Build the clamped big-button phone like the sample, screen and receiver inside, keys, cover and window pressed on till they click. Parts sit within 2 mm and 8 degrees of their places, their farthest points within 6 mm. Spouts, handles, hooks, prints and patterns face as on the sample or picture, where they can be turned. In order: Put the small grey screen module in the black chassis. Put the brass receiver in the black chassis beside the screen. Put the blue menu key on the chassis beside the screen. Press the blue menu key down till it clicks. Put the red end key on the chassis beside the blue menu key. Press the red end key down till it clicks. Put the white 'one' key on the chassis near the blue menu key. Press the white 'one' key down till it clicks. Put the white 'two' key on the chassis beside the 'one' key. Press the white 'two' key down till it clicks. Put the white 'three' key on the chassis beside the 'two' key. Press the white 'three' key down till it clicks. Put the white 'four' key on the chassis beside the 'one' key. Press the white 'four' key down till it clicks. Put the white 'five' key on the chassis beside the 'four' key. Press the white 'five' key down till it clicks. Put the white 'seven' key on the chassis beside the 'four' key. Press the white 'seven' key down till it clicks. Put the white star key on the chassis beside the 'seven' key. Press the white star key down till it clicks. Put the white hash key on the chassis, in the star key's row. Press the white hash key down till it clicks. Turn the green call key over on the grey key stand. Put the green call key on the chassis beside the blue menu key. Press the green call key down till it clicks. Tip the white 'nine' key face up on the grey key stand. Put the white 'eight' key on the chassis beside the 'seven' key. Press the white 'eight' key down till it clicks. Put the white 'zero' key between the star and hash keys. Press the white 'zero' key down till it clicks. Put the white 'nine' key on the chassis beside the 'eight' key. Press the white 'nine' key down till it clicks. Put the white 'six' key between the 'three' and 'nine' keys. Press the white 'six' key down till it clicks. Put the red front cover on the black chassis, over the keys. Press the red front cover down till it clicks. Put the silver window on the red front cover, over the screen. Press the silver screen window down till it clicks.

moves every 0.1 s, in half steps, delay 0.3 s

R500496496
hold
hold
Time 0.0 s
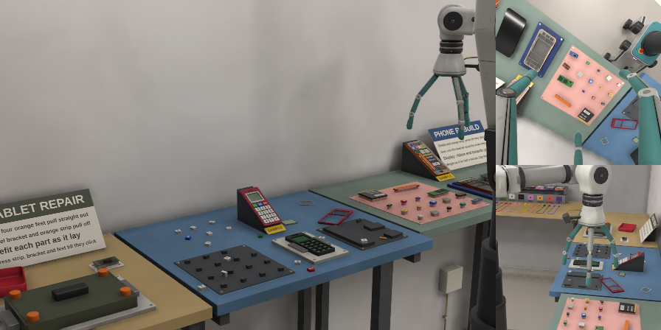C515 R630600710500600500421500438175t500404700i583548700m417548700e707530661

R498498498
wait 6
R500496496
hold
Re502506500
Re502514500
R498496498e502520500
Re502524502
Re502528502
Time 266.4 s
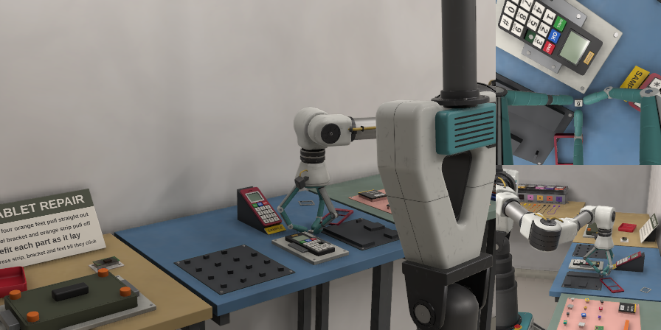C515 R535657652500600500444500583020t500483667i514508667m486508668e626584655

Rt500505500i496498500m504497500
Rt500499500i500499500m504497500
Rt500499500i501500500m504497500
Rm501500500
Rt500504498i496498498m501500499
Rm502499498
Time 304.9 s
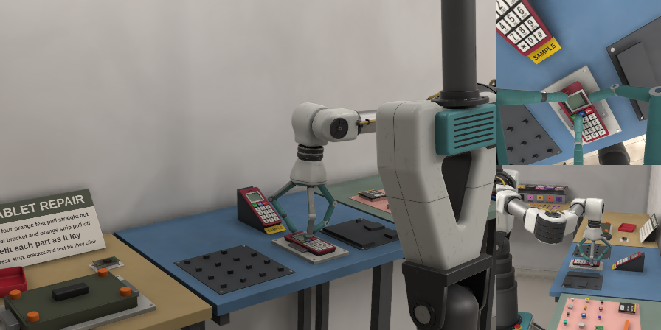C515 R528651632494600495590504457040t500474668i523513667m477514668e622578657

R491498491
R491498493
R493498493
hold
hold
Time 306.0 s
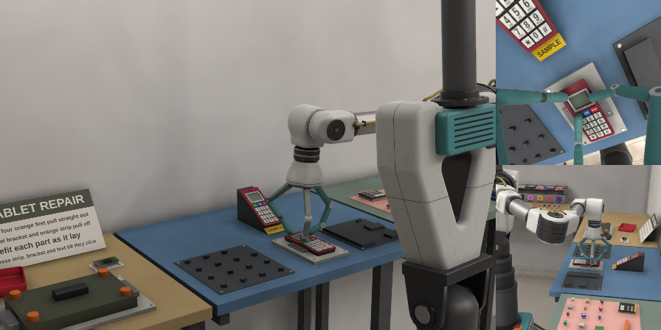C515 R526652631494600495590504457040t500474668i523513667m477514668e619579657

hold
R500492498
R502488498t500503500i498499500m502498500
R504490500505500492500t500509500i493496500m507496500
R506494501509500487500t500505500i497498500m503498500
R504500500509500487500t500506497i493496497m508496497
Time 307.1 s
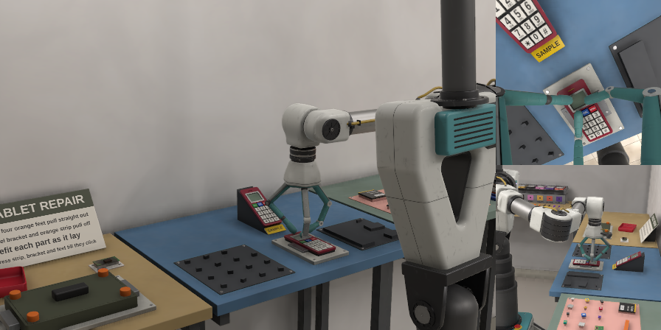C515 R527651631500600500590500457023t500483667i516509666m485509667e615578658

R502532496t500507497i492495496m508495496
Rt500504500i497498499m504498499
Rt500499504i500500503m500500503
Rt500497504i502501504m498501504
Ri503501504m497502504
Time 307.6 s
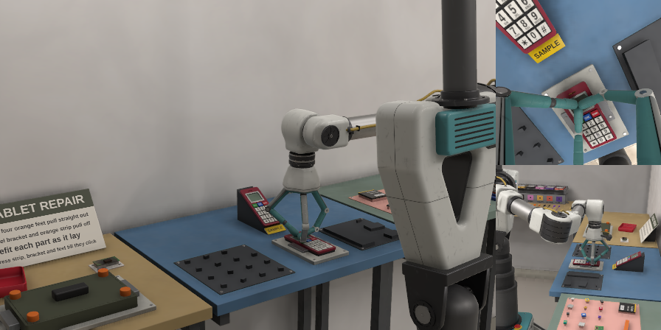C515 R526654632499600500590501457002t500492661i506504662m494503662e615580657

Rt500496505i504502505m496502505
R507520495t500495505m495503505
R507500495i505503505e504492500
R507478495t500494505
R507466493498494498500t500491505i508505505m492505505
R505456492500488500500t500486504i512507503m488507503
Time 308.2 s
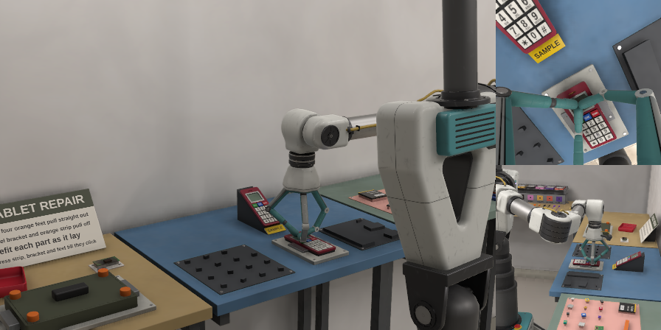C515 R526654632499600500590501457002t500492662i506504662m494503662e615580657

R507438487500474500500t500485501i514508501m486508501
R510422481500464500500t500499500i502501500m498501500
R513406477500454500500t500499500i502501500m498501500
R515400475500450500500t500495500i504502500m496502500
R515398475500448498500t500486514i511507514m488507514
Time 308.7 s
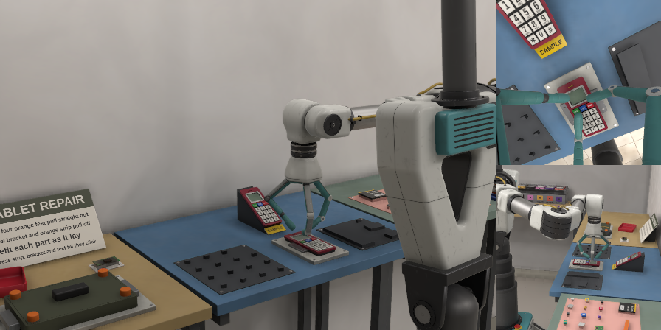C515 R528647630500600500593500464038t500474668i522513668m478512668e615576658

R515402477500450498500t500484529i514508529m486508529
R512420481500460498500t500484528i514508528m486508528
R508440485500470500500t500487515i512507515m489507515
R505464489t500484505i513508505m487508505
Rt500483501i515509501m485509501
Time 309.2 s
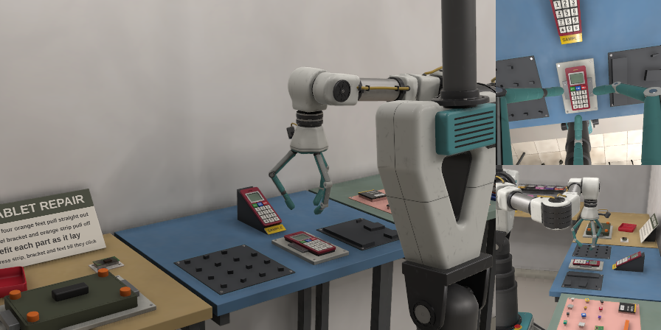C515 R531628626500600500600500497067t500460690i535520690m465520690e615566659

Rt500485501i514508501m486508501
Rt500491500
hold
hold
hold
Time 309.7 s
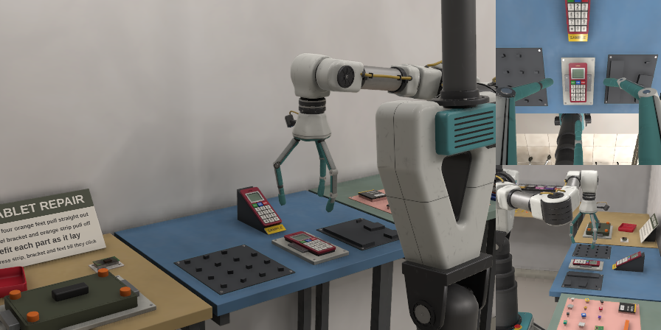C515 R532622625500600500600500507118t500435700i557533700m444533700e615562659

hold
hold
hold
hold
hold
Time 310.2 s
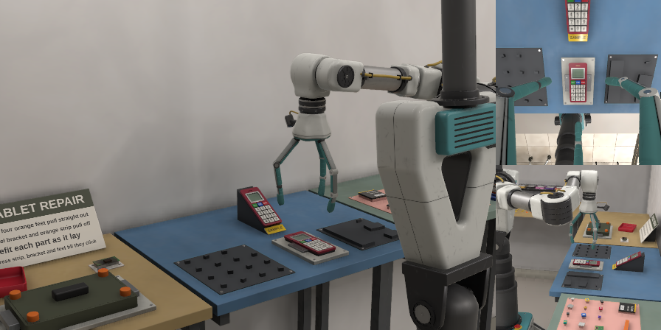C515 R532622625500600500600500507120t500433700i557533700m443533700e615562659

hold
hold
hold
hold
hold
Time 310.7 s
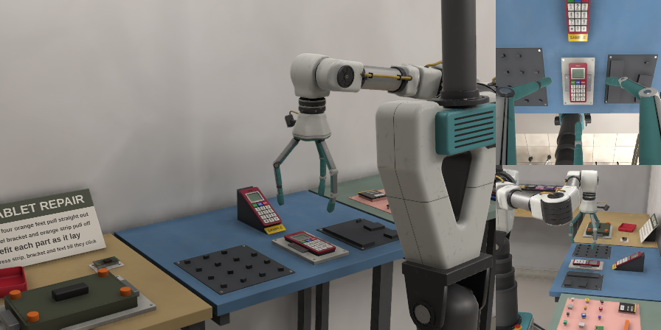C515 R532622625500600500600500507120t500433700i557533700m443533700e615562659

done
